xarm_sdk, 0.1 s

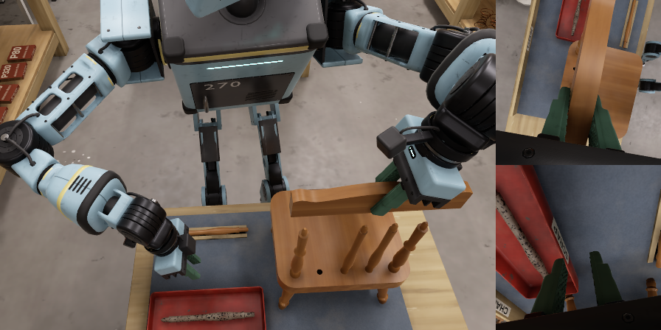R 514 -170 98, 10 35 -93, -99 10 -7, 27. L 602 135 443, -3 -34 -94, -100 9 0, 20. Base. Camera 872 -94 921, -60 8 -79, 15 99 -1
right.set_servo_cartesian([514.3, -170.4, 98.1, -175.6, 21.1, -94.3])
right.set_gripper_position(207)
left.set_servo_cartesian([601.9, 134.8, 443.2, 180.0, -20.2, -95.4])
left.set_gripper_position(153)
base.move(0.0, 0.0, 0.0)

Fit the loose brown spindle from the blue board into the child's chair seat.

right.set_servo_cartesian([461.1, -164.5, 93.1, -178.2, 21.7, -94.8])
left.set_servo_cartesian([601.7, 134.9, 444.0, 180.0, -20.2, -95.5])
left.set_gripper_position(2)
base.move(0.0, -0.2, 0.0)
